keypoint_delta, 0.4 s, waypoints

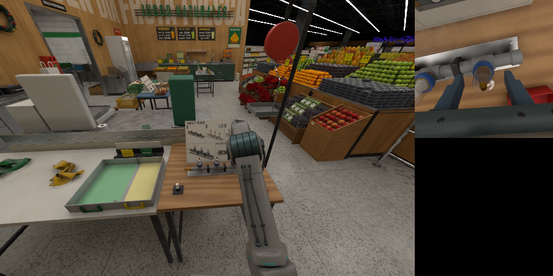R 170 582 683, 0 100 -1, 100 0 -4, 60. Camera 691, 0 53 85, 100 0 0

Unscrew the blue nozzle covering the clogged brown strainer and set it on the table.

R499516500501500500501500500
